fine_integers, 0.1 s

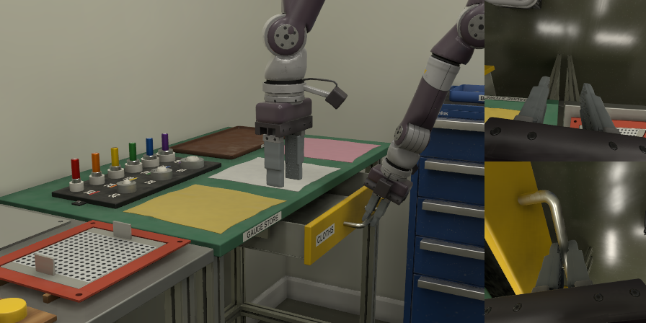R 438 -99 762, 39 0 -92, -92 -1 -39, 12. L 410 411 989, -1 -1 -100, 11 99 -1, 44. Base. Camera -58 1333 1262, 50 -84 -23, -86 -51 -1
43751,-9896,76198,-20089,19921,-4034,1182,40973,41089,98932,-1728,-31285,150,4422,0,0,0

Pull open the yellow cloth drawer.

42925,-9899,76103,-20110,19929,-3995,1,40929,41128,98945,-1728,-31294,134,4422,2,8,1
